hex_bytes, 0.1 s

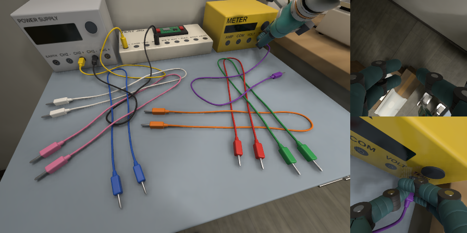R 277 197 460, 5 73 69, 69 -52 50, 0, tips 0 -7 144, 12 -5 141, -12 12 147. L -496 -2 149, -34 94 5, 66 19 72, 18, tips 0 18 146, 12 -18 147, -12 -17 147. Base. Head -15 52. Camera 237, 0 79 61, 100 0 0

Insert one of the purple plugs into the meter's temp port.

80180480482B820820FFF800800800800800800800800800800800800800800800DAF800800800800800800800800800800800800800800
